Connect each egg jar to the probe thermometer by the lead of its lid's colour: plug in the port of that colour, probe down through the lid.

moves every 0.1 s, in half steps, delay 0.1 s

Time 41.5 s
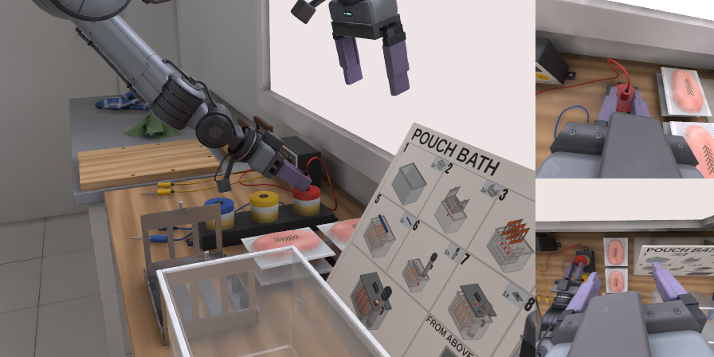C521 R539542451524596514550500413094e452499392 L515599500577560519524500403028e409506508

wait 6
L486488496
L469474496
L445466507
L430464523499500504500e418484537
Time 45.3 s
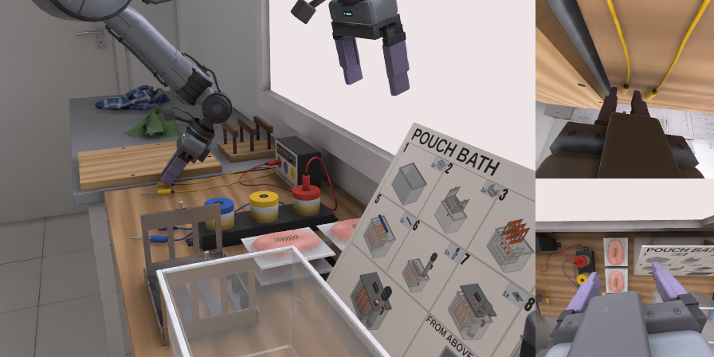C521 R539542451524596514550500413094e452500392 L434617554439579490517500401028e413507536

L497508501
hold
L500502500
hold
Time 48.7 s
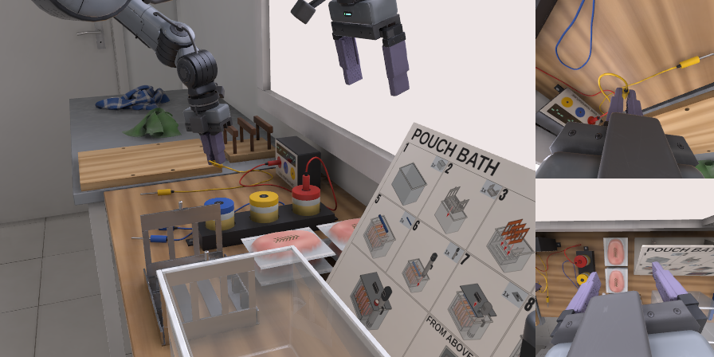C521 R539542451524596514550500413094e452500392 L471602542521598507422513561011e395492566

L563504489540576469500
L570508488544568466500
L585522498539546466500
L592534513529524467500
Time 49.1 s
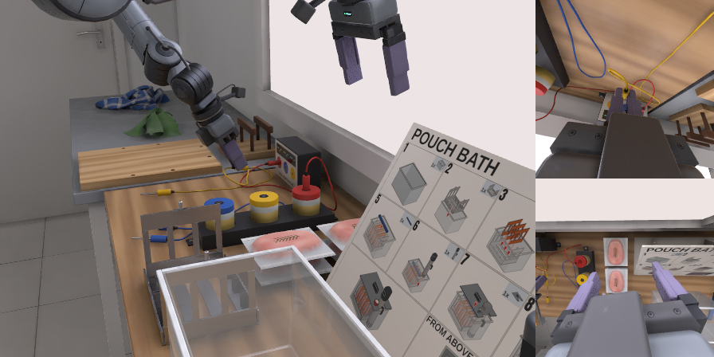C521 R539542451524596514550500413094e452500392 L486605540549585517463503593011e405495565

L585530520514510478500
L567522522505502492500
L544512520
L525504509
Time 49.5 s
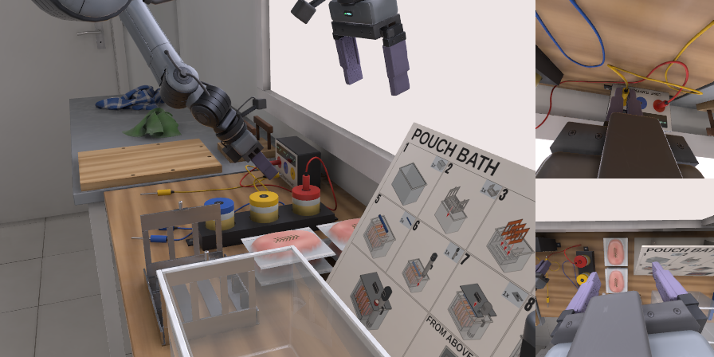C521 R539542451524596514550500413094e452500392 L500610543558579520467500595011e414500559

L509500504
hold
hold
L500500500
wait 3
L503500502
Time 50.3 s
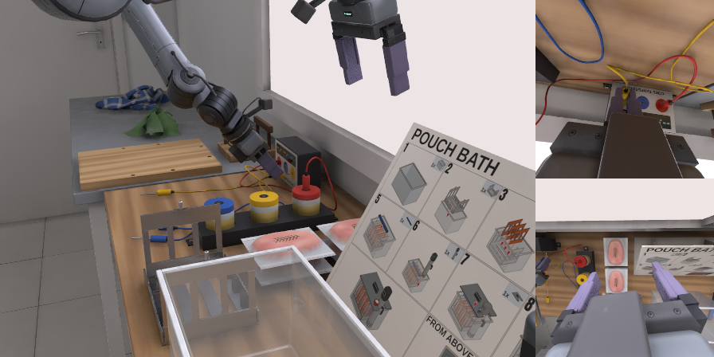C521 R539542451524596514550500413094e452500392 L503610544558579520467500594011e417500559

L506500502
L508498503
L509500504
L511500505
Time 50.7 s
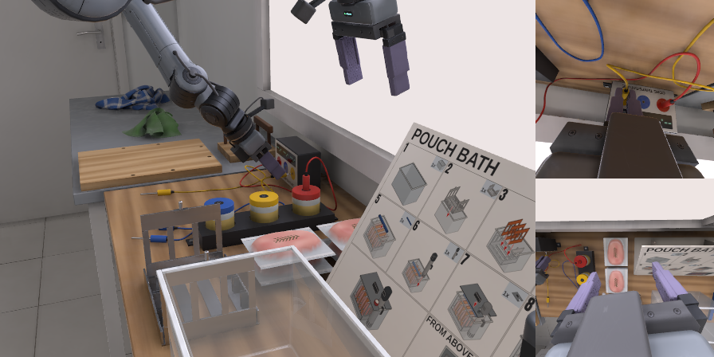C521 R539542451524596514550500413094e452500392 L504610545558579520467500594011e418500559

L512498503
L508498503
hold
hold
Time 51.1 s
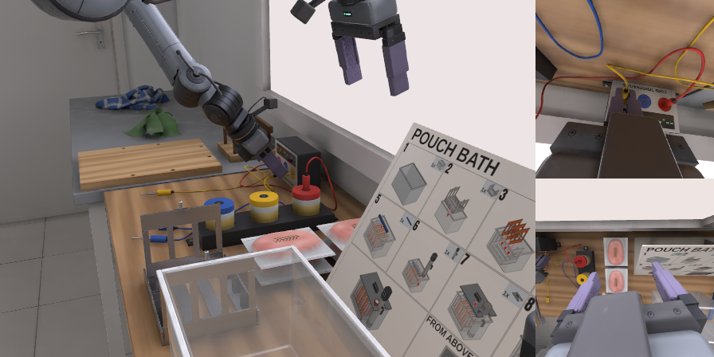C521 R539542451524596514550500413094e452500392 L505610545558579520467500594011e419500559

L509498504
L517498507501500496500
L522496510
L525494509502498494500
L528492511
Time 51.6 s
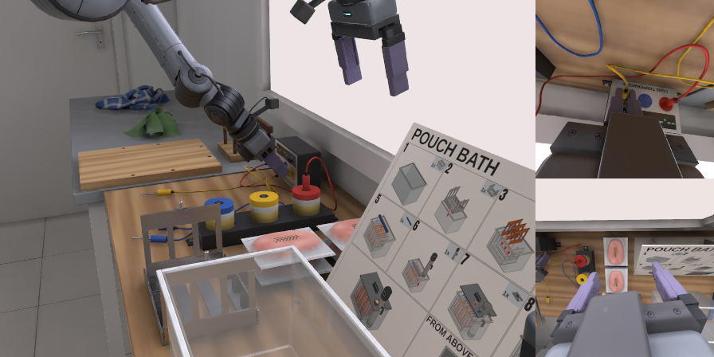C521 R538542451524596514550500413094e452500392 L506610545558579520467500594011e420500558

L534490513502498494500
L536490514
hold
L521492509502500494500
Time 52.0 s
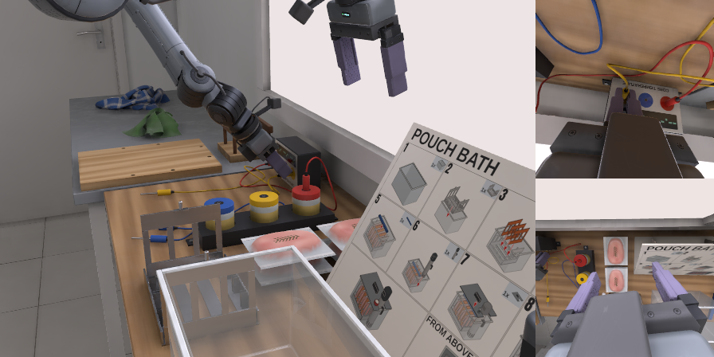C521 R538542451524596514550500413094e452500392 L508610546558579521467500594011e421500558

L509496504501500496500
L502498501501500498500
L497500498500500500500
hold
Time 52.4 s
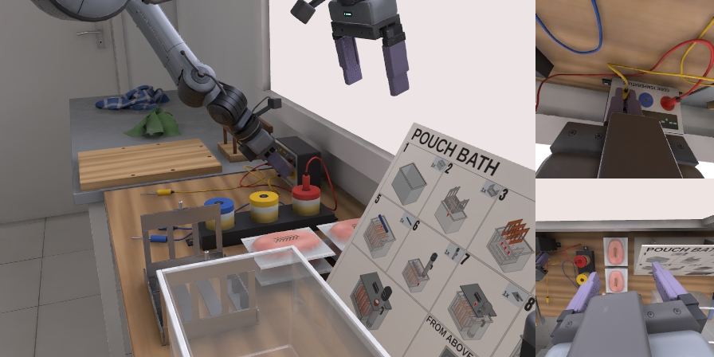C521 R539542451524596514550500413094e452500392 L508610546558579520467500594011e420500559

hold
L497500498
hold
L497500498500500500517
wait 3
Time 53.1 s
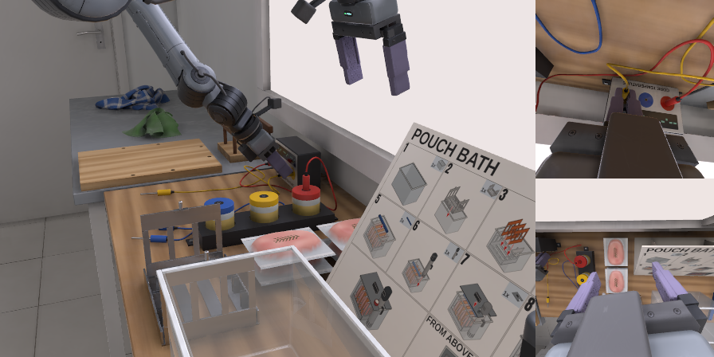C521 R539542451524596514550500413094e452500392 L508610546558579520467500594016e420500558

hold
hold
hold
hold
L489484498
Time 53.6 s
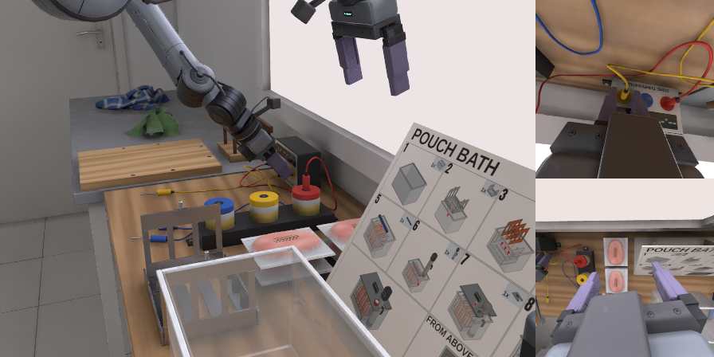C521 R539542451524596514550500413094e452500392 L507610546558579520467500594028e420500558

L480466494497498501500
L464458493486482500500
L457456493472464499500
L447464494457446503500
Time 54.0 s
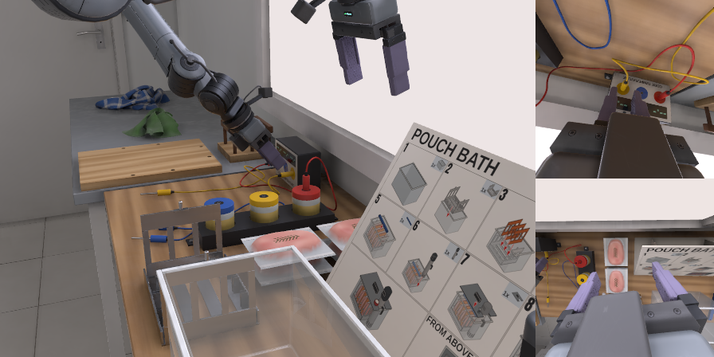C521 R539542451524596514550500413094e452500392 L500601544556581519454511588028e410497564

L441474495447432511500
L443486496447426515500
L443494496452422519500
L445500497457418522500
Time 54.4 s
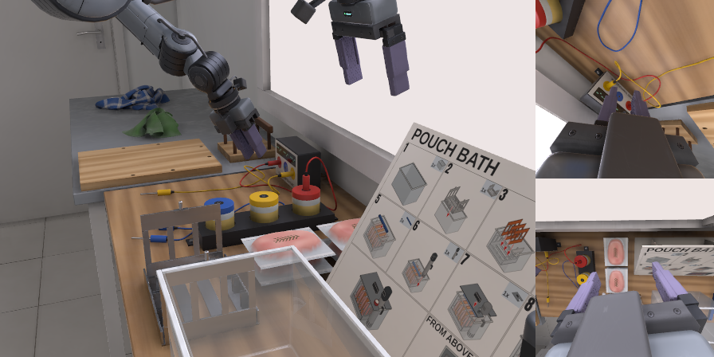C521 R539542451524596514550500413094e452500392 L487597543538592512414530541028e397495562

L445504497462416525500e465514444
L445504500467414528500e473522425
L446504498473412530500e484528411
L445504500482412534500e497532400
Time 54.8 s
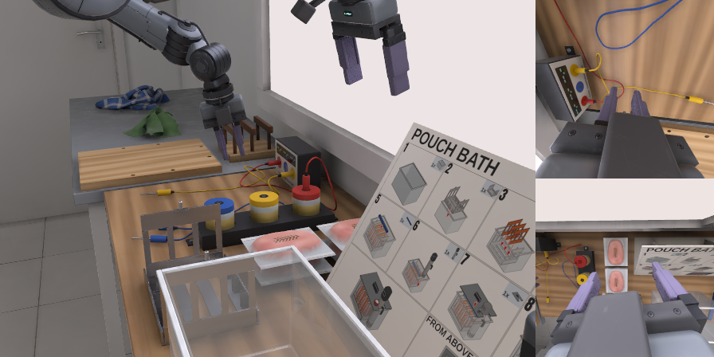C521 R539542451524596514550500413094e452499392 L475598543512599503405513472028e391499547

L445504500489412536500e512530391
L443504499496412538500
L443504499502414540500
L443508499510414543500
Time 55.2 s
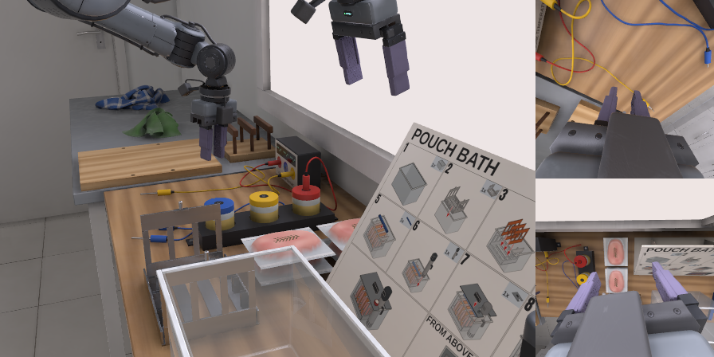C521 R539542451524596514550500413094e452499392 L462599542483599497443488419028e394504525

L441512499516418544500
L440518501524422547500
L438526500529430548500
L441532499520454542500
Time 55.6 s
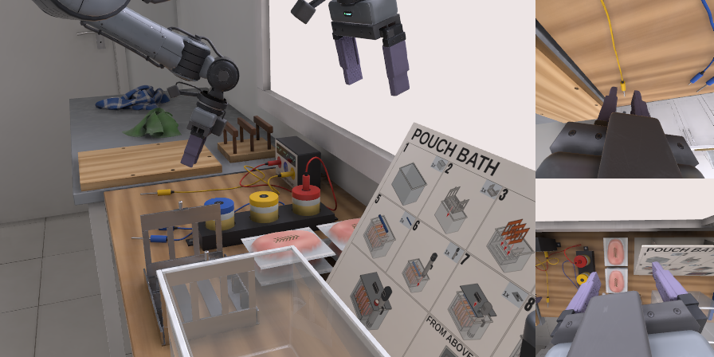C521 R539542451524596514550500413094e452499392 L448603542452588493504494400028e401506523

L445534500510480533500
L461528501504494519500
L478520500502498508500
L491512499499500502500
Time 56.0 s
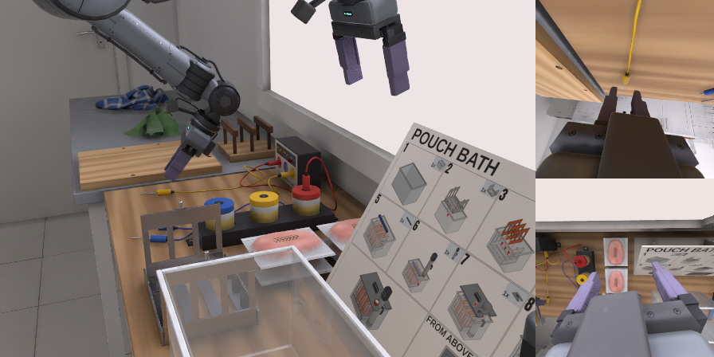C521 R539542451524596514550500413094e452499392 L439609542439579492514500401028e406507526

hold
hold
hold
hold
L497508501
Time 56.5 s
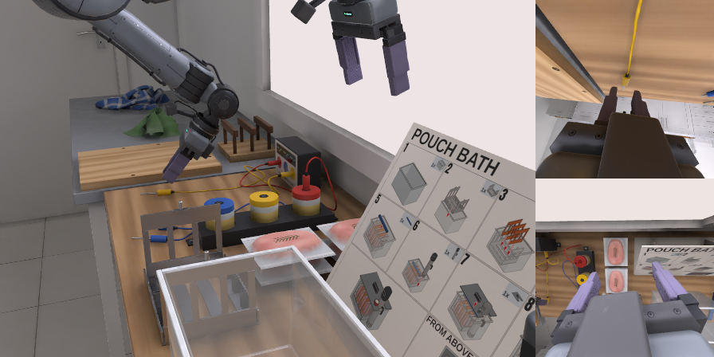C521 R539542451524596514550500413094e452499392 L438610542439579491514500401028e407507526

L494516501
L493522500
L492528497
L494526498
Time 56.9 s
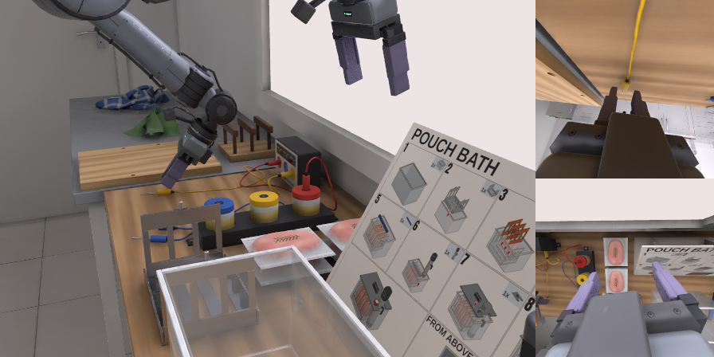C521 R539542451524596514550500413094e452499392 L437615542439579491514500401028e409507527

L493522500
L496514499
L498508499
L500504500
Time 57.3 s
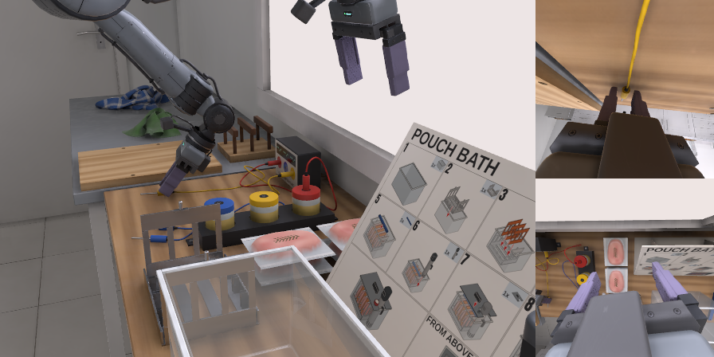C521 R539542451524596514550500413094e452499392 L436618542439579491514500401028e412508528

hold
hold
L500500500500500500472
hold
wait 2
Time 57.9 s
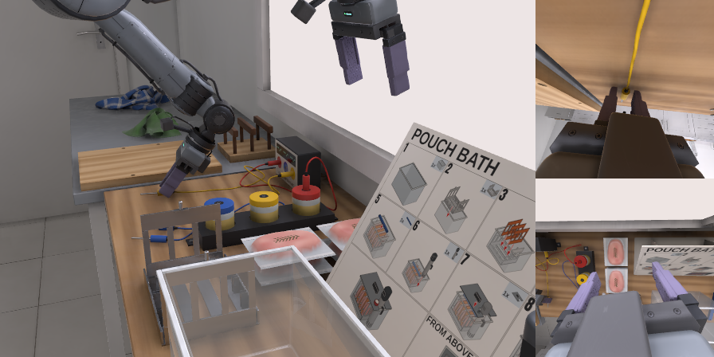C521 R539542451524596514550500413094e452499392 L436618542439579491514500401017e412508528

hold
hold
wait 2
L502484497
L504464493501500498500
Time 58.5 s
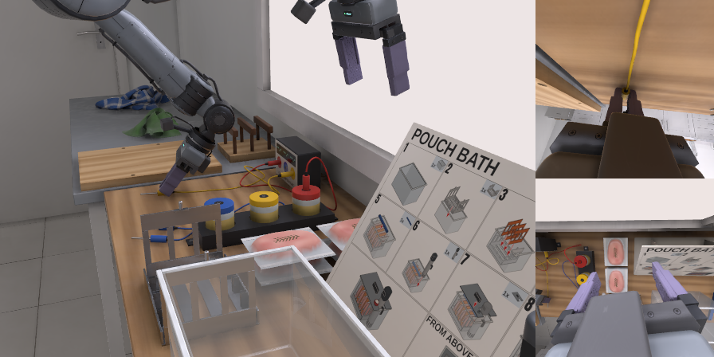C521 R539542451524596514550500413094e452499392 L436617541439579491514500401013e411507527

L508446491502498489500
L514430490504498476500
L524420485505498460500
L533416479507496445500
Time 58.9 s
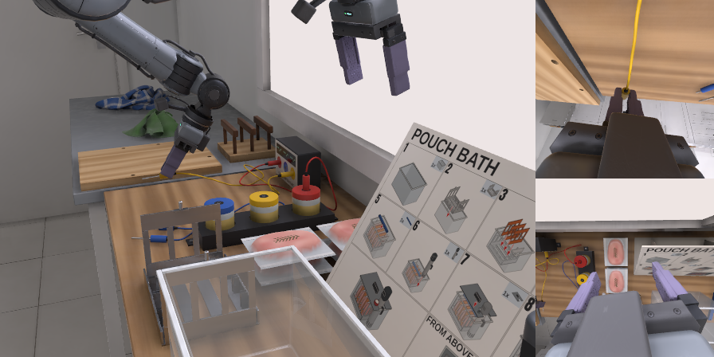C521 R539542451524596514550500413094e452499392 L440602539455589493515500401013e393503520

L547422469511496436500
L559430457514496428500
L576446447513494422500
L584462438514494421500
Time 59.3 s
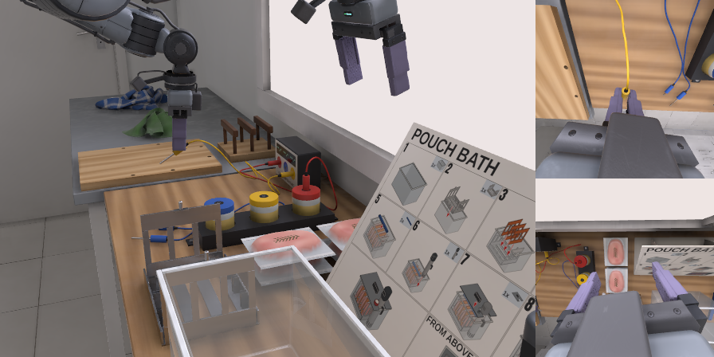C521 R539542451524596514550500413094e452499392 L452587530506600501519500402013e370491512

L588476431517494420500
L588486428516496422500e484482466
L587488426517496427500e511500447
L589488422515494433500
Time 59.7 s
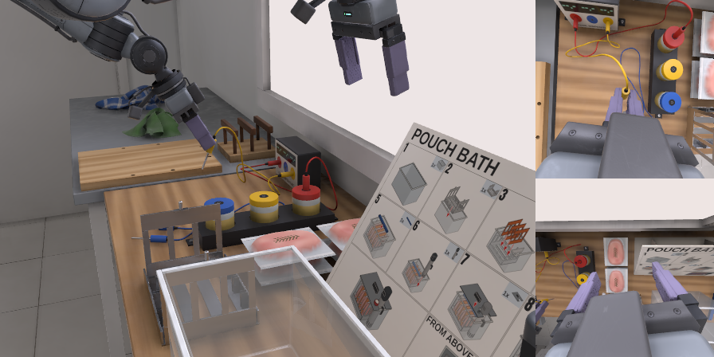C521 R539542451524596514550500413094e452500392 L472583515559580514523500403013e366487507

L588492417513496451500
L585496415509498472500
L573506426503500488500
L553520444
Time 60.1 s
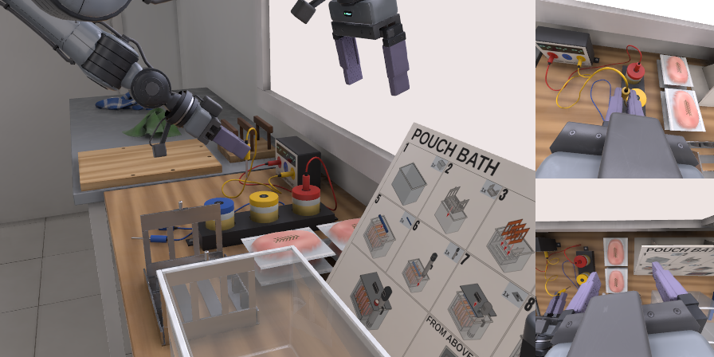C521 R539542451524596514550500413094e452499392 L490583497576562520525501403013e379492495

L531522468
L514518483
L504512493
hold
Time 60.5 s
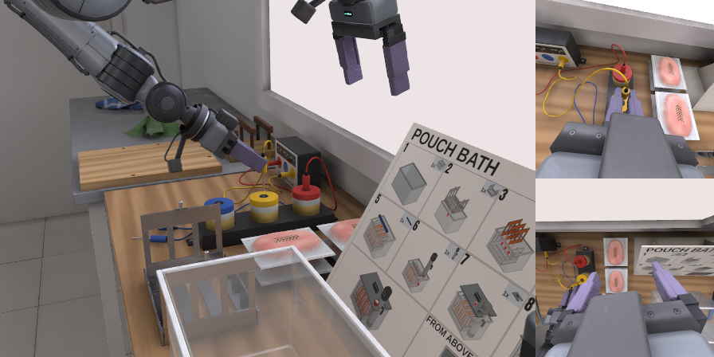C521 R539542451524596514550500413094e452499392 L494587492576561520525500403013e385495493

hold
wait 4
L499502502499500497500
L497506501
L497508501
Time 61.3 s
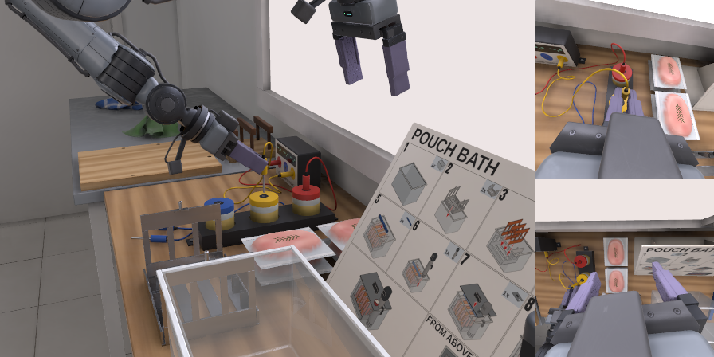C521 R539542451524596514550500413094e452499392 L494587492577561520525500403013e385495493

L500508500
L503510499
L500512500
hold
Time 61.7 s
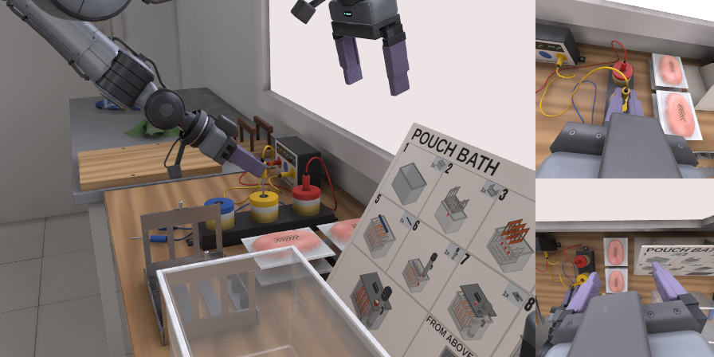C521 R539542451524596514550500413094e452499392 L494589492577561519525500403013e386495493

hold
L500500500
hold
L500502500
L500508500
L500516500
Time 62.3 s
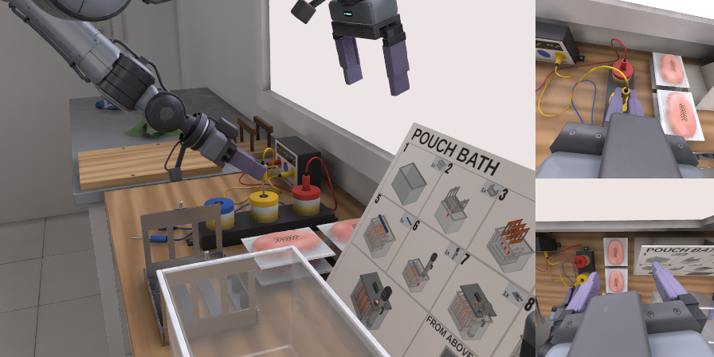C521 R539542451524596514550500413094e452499392 L494590492577561519525500403013e387496493

L497526501
L496532499501500503500
L494534501499500504500
L493534500
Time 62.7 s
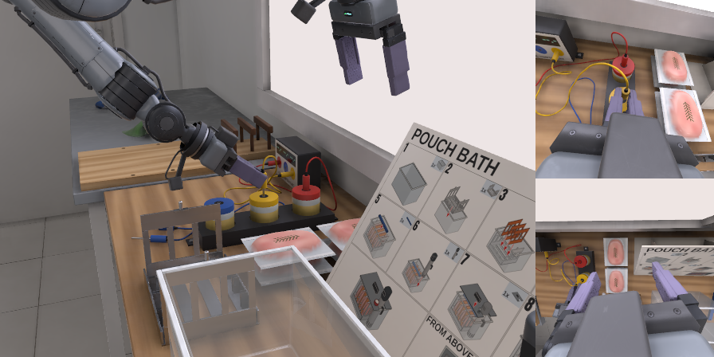C521 R539542451524596514550500413094e452499392 L494595492577560520524500403013e391498494

L490532501498500506500
L488526500499500509500
L488520500
hold
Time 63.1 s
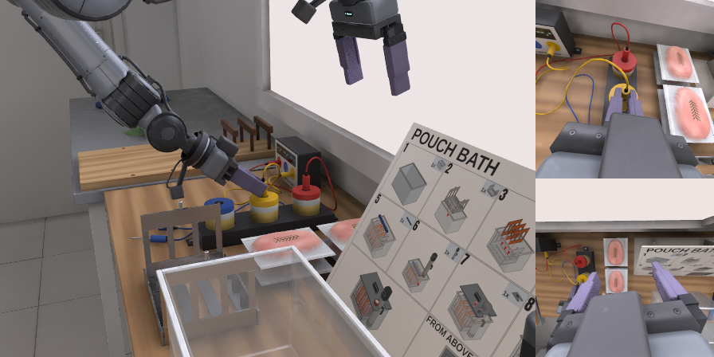C521 R539542451524596514550500413094e452499392 L494599492577561519525500403013e393498494

L493512500499500504500
L496506499501500503500
L497504501499500502500
L499502502
hold
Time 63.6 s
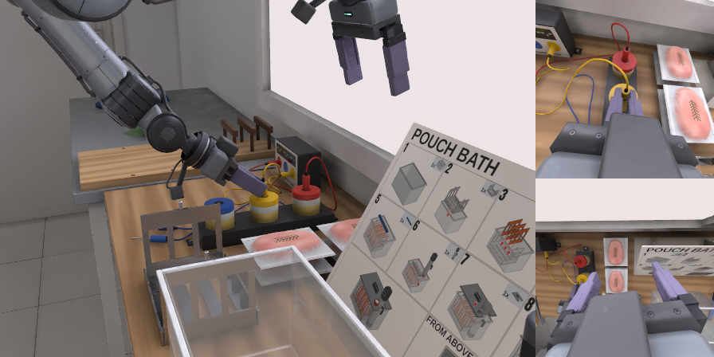C521 R539542451524596514550500413094e452500392 L494599492577561519525500403013e393499494

L500500500500500500500
hold
hold
L500500500500500500515
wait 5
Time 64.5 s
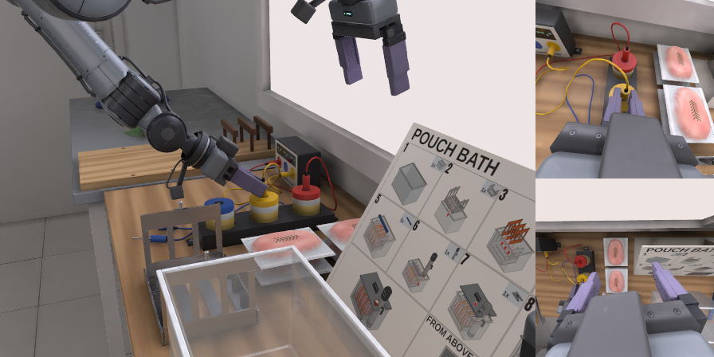C521 R539542451524596514550500413094e452499392 L494599492577561519525500403028e393499494

hold
hold
L487490498
L470478495501500503500
L448474495502502508500
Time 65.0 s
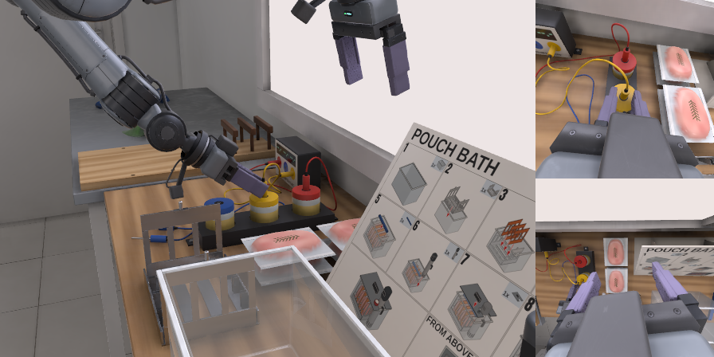C521 R539542451524596514550500413094e452499392 L492597492577561519525500403028e389497493

L435478498500506519500
L427498502495508544500
L428516508491510568500
L434528509487510578500
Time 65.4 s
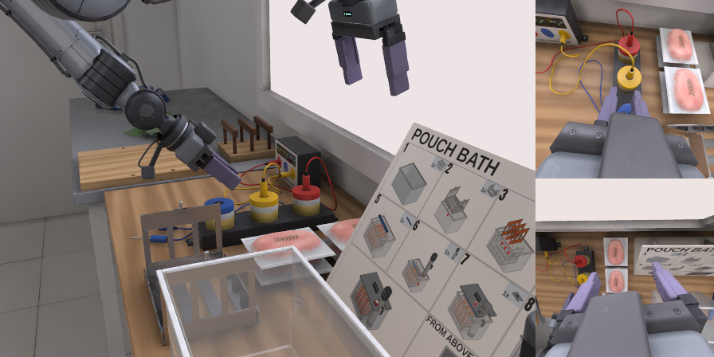C521 R538542451524596514550500413094e452500392 L479594492565574516520503402028e379492494

L437532509485508581500
L440532508483508584500
L442530505481508583500
L443528503481508583500
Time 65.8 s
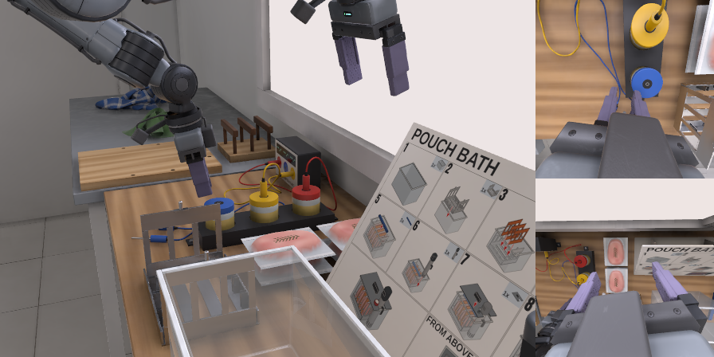C521 R539542451524596514550500413094e452499392 L463601494503600501511500401028e391498494

L445528504481506581500
L452524507484504568500
L461522505488502554500
L471518505493500536500
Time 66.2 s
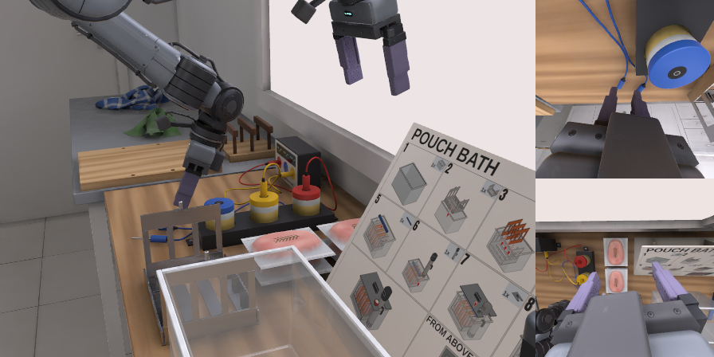C521 R539542451524596514550500413094e452499392 L451607494451587489508492401028e414506503

L484510502496500521500
hold
L500502500
hold
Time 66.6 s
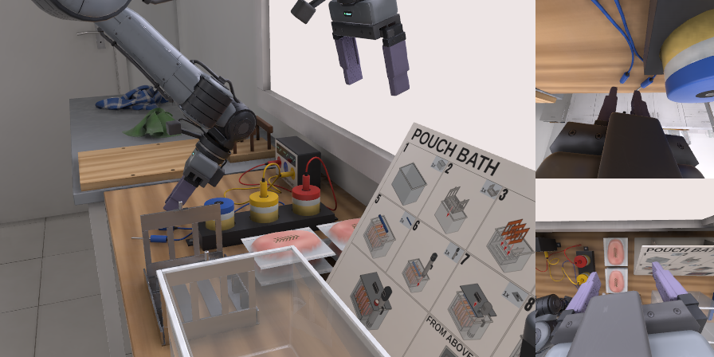C521 R539542451524596514550500413094e452499392 L448609495439579487509491401028e419506504

hold
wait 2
Le490500508
Le482502512
hold
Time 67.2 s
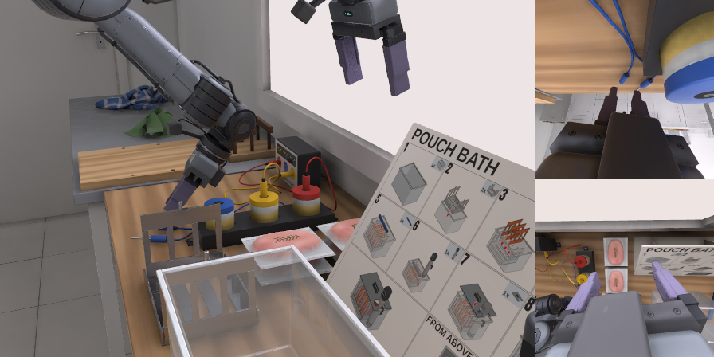C521 R539542451524596514550500413094e452499392 L448609495440579487509491401028e417507505

L497502501e487502508
L498508499e492500504
L493516500499498502500e503500499
L495524497
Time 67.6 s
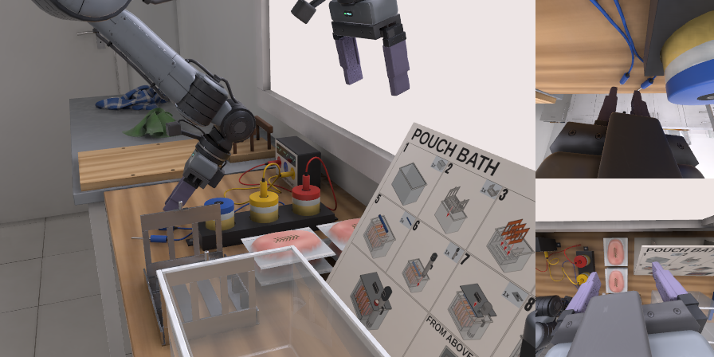C521 R539542451524596514550500413094e452499392 L448610495439579487509491401028e416507506

L492528497
L492526497
L493520500
L497514501
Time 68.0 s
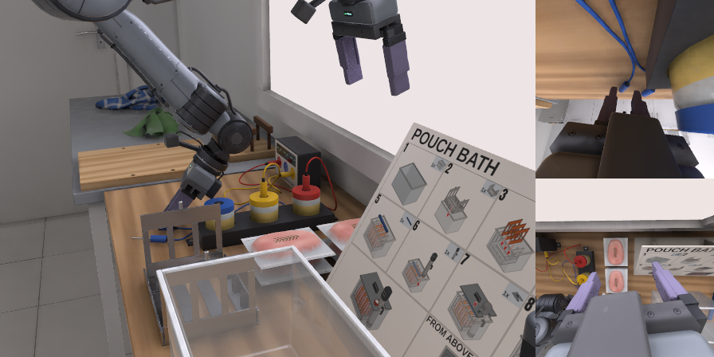C521 R539542451524596514550500413094e452500392 L446616494439578486510490401028e420507505

L498508499
hold
hold
hold
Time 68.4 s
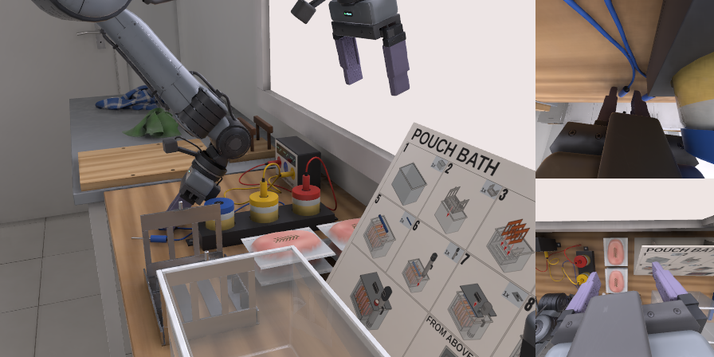C521 R539542451524596514550500413094e452500392 L445618494439578486510490401028e421507505

L500500500500500500472
hold
hold
hold
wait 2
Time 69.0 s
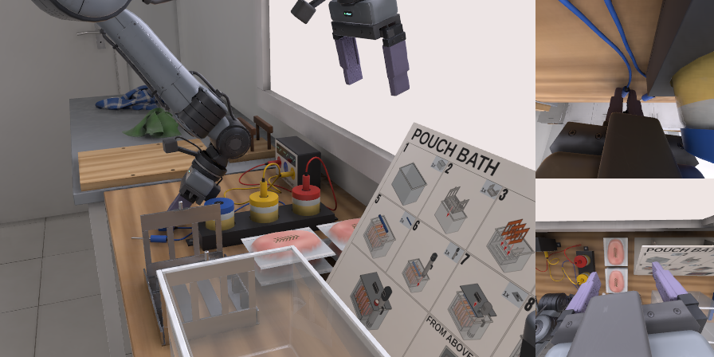C521 R539542451524596514550500413094e452500392 L445618494439578486510490401011e421507505

hold
hold
L501486506498502499500
L505470511495508497500
L510458514484524492500
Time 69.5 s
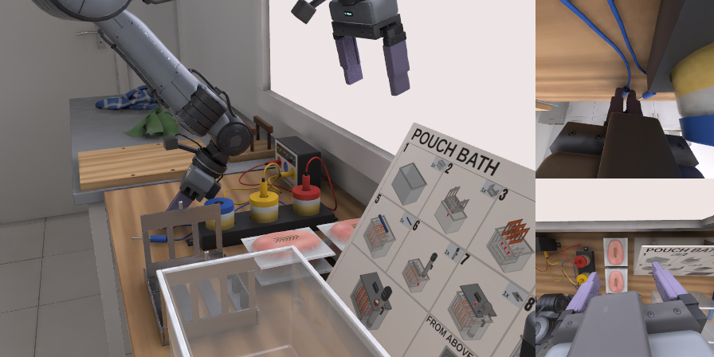C521 R539542451524596514550500413094e452500392 L446615495440579486507489401011e417507506

L517450518472540484500
L523450530465554472500
L527456539461566465500
L530466546464574460500
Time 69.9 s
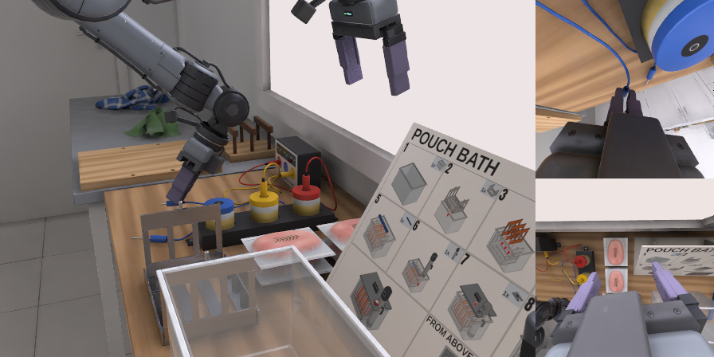C521 R539542451524596514550500413094e452500392 L451604501451586488465468412011e403506511

L533476548470578459500
L532486550476580460500
L532494550481582459500
L534500551488584461500
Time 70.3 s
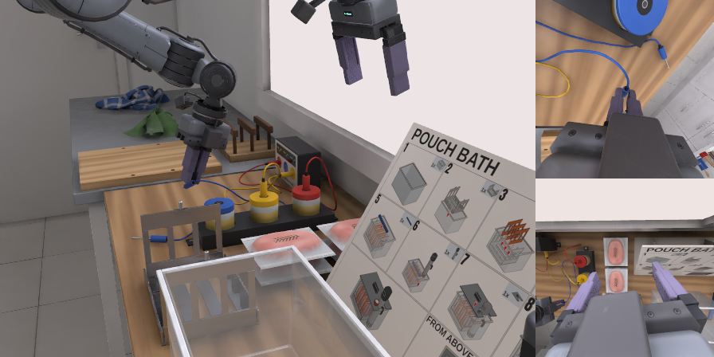C521 R539542451524596514550500413094e452500392 L458600512475597494413474458011e393504518

L532504550494584462500
L534504551501584462500e480484599
L534502551505584463500e489476615
L535502552511584464500e504470625
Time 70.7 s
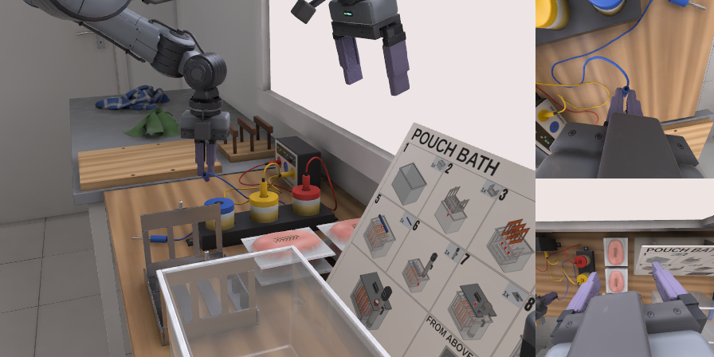C521 R539542451524596514550500413094e452499392 L465601523502600502403501522011e389500540

L536502555520584465500e516466618
L536502557526582467500e521466600
L537500560533578469500e525470579
L543502566540574469500e528480556
